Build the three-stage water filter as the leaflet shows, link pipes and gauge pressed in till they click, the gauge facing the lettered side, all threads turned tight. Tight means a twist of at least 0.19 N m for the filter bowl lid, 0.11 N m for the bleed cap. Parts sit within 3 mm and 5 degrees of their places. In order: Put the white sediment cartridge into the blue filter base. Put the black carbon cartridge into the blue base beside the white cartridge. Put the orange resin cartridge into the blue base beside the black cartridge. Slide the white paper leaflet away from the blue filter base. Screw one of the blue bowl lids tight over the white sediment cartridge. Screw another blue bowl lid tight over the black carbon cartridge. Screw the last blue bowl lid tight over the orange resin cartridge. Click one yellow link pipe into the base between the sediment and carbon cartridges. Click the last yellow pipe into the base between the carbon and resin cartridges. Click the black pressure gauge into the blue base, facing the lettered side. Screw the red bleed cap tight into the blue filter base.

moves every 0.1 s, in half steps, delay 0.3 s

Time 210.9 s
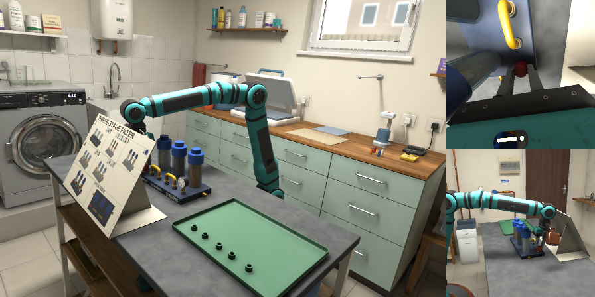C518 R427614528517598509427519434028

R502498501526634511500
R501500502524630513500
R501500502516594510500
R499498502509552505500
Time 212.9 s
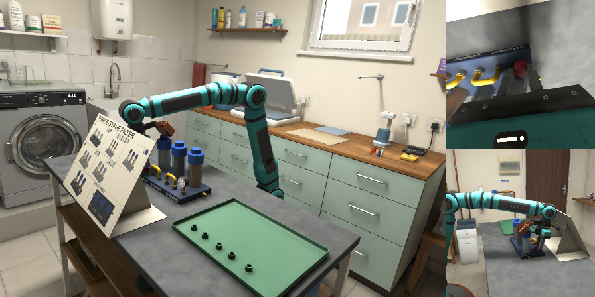C518 R427614528519598510426507567027

R502496501494478500500
R502496501486438496500
R501496502479400492500
R501496502476376487500
R499498502476368487500
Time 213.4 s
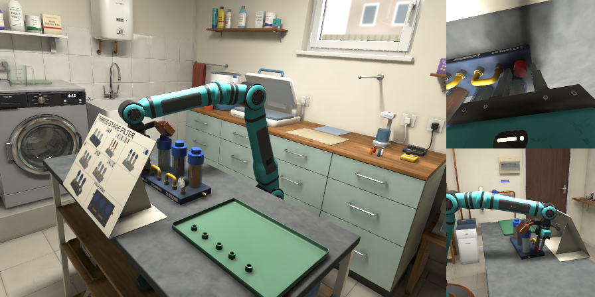C518 R427614528519598510425508566038

R502498501476366487500
R502498501474366489500
R503496503475366487500
R501496502475364487500
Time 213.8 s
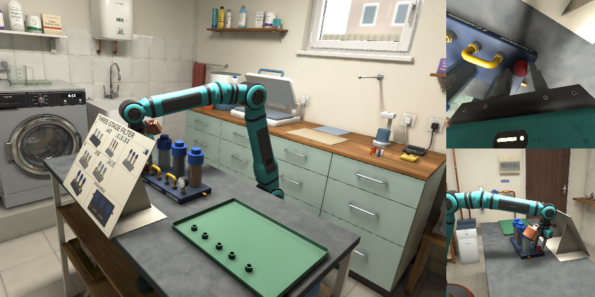C518 R427614528519598510402518505038

R501496502475364487500
R501498502475364487500
R501498502473366486500
R501498502476382489500
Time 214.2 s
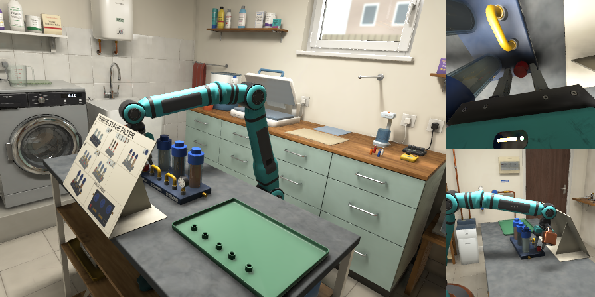C518 R427614528519598510430521431038

R501496502483424493500
hold
hold
hold
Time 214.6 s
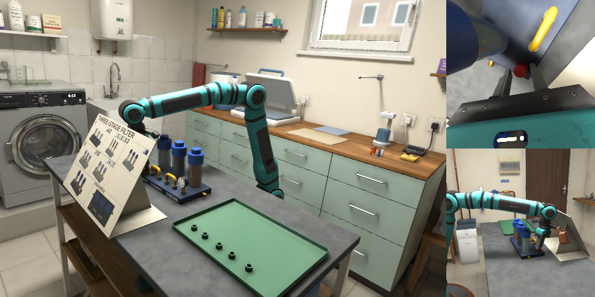C518 R427614528519598510502510401038

R502498501500500500485
hold
hold
hold
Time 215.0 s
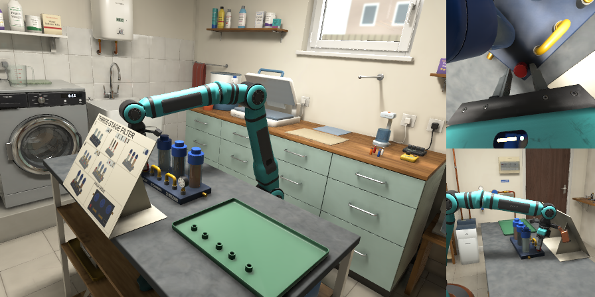C518 R427614528518598510518507402038

R501498502500504500500
R501498502507536504495
R501498502514580508500
R501498502522616512500
R501498502527632514500
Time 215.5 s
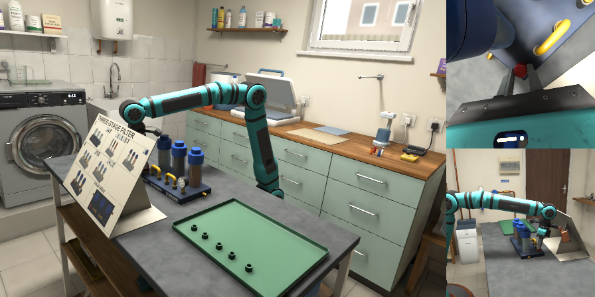C518 R427614528518598510517507402027

R501498502528634512500
R501498502528634512500
R502498501528634512500
R502498501528636512500
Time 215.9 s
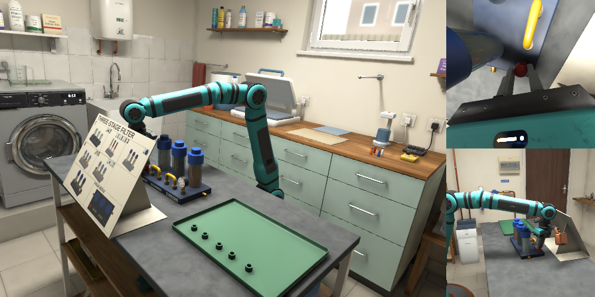C518 R427614528518598508462514409028

R502498501526636511500
R502498501524636511500
R502500501524634511500
R502500501524632511500
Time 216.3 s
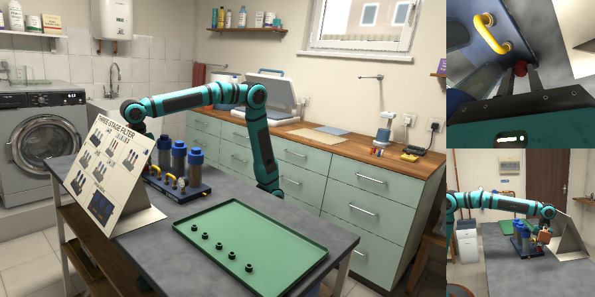C518 R427614528517598510408519467028

R499500502518598509500
R499498502511556507510
hold
hold
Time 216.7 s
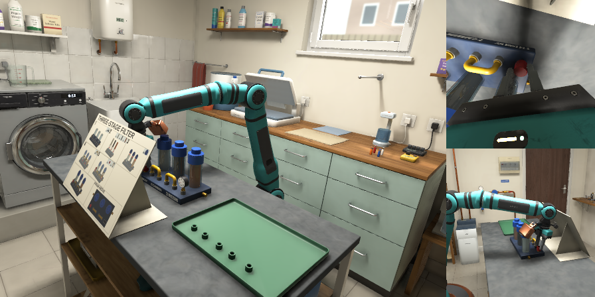C518 R427614528518598510412512546027

hold
R503498503498496499500
R502498501493464496500
R502498501486420492500
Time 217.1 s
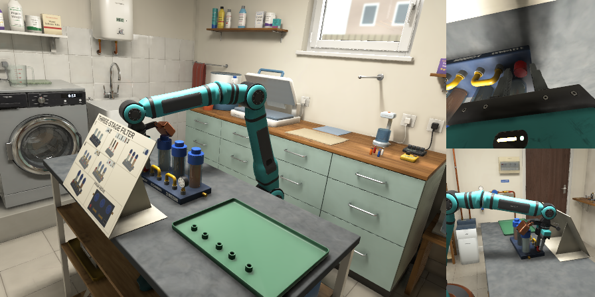C518 R427614528518598510426507567037

R502496501478382488500
R501496502475368487500
R501496502475366487500
R501498502475366487500
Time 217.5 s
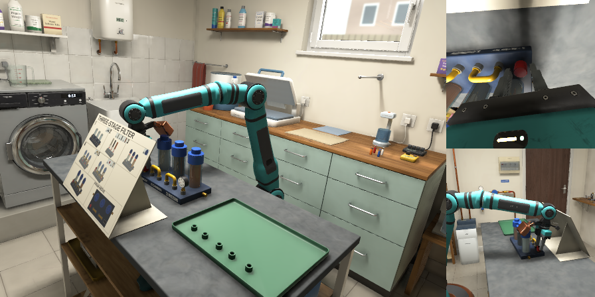C518 R427614528518598510416511553037

R501498502474364489500
R503498503474364489500
R503496503474364489500
R501496502475366487500
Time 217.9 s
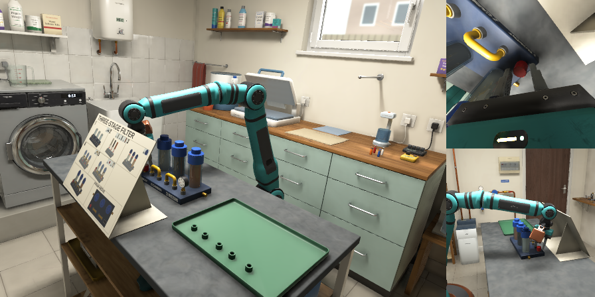C518 R427614528519598510405521476037

R501496502475366487500
R501498502475368487500
R501498502480400490500
hold
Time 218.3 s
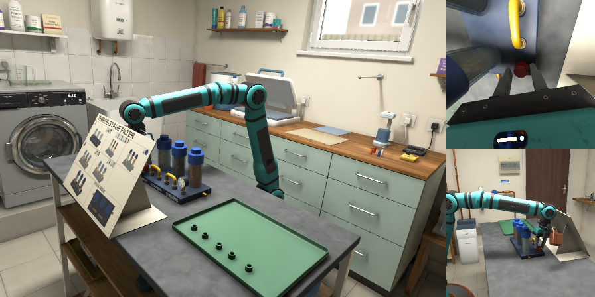C518 R427614528518598510455517412037

R501496502496482499500
hold
hold
R502498501500502500485
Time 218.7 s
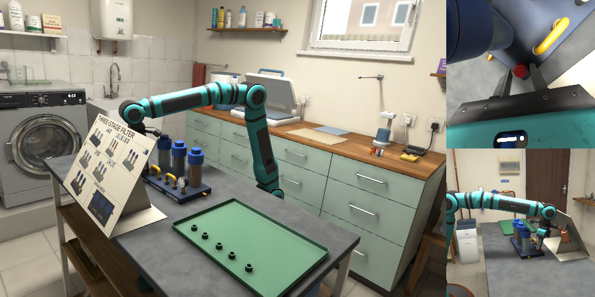C518 R427614528519598510517507402037

hold
hold
hold
R501498502499502502500
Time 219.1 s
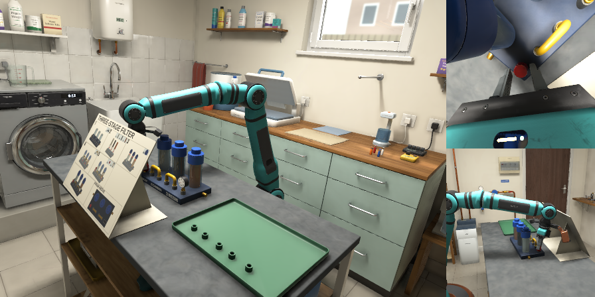C518 R427614528518598510518507402036

R501498502505536505495
R501498502514580510500
R501498502522618512500
R501498502528630512500
R501498502528634512500
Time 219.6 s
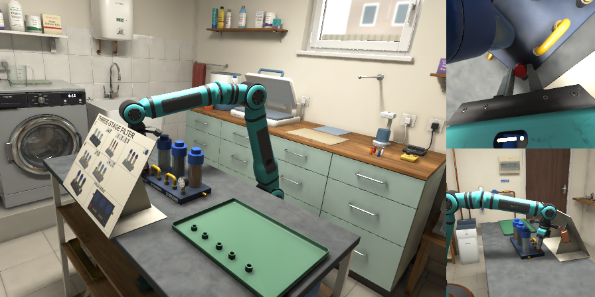C518 R427614528518598510514507401027

R501498502528632512500
R501498502525612509500
R501498502519582505500
R501498502514558504500
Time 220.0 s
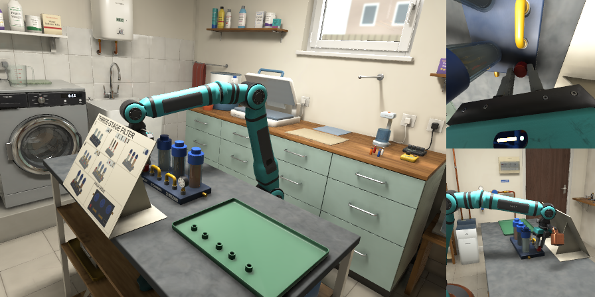C518 R427614528518598508444517419028

R501498502510546503500
R501498502508544502500
R501498502508546502500
R502498501513568506500
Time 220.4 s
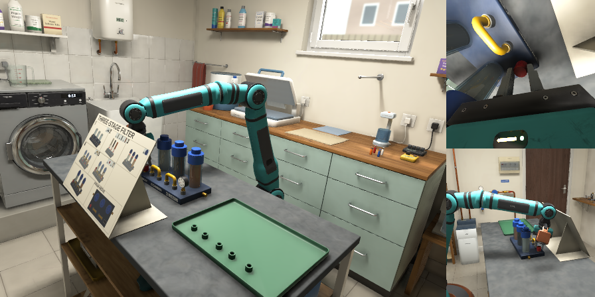C518 R427614528518598510409520464028

R502498501520598510500
R502498501524622513500
R501498502523630514500
R499498502518598511500
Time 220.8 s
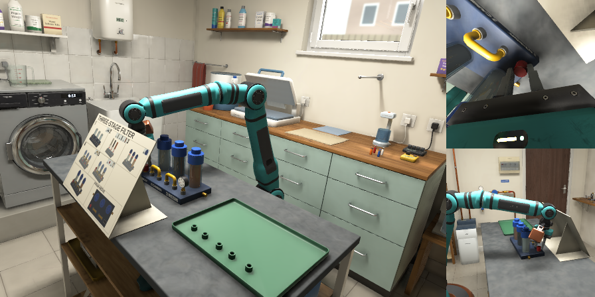C518 R427614528519598509402519493028

R499498502511556505500
R499500502504518501500
hold
hold
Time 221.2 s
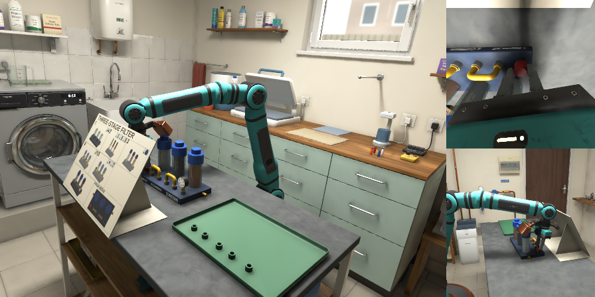C518 R427614528518598510421509560027

R501498502500500500500
hold
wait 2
R501496502500500500500
hold
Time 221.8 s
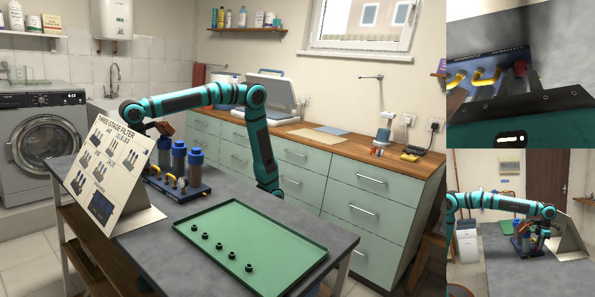C518 R427614528519598510426507567027

hold
hold
hold
R501496502500500500511
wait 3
R502498501496480499500
R502500501488444497500
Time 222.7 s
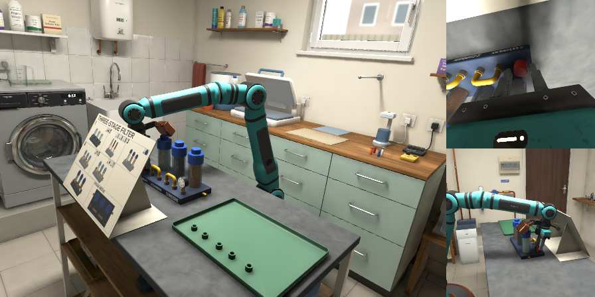C518 R427614528519598510427507568038

R502500501481406493500
R501498502476382489500
R501498502475372487500
R501498502475366487500
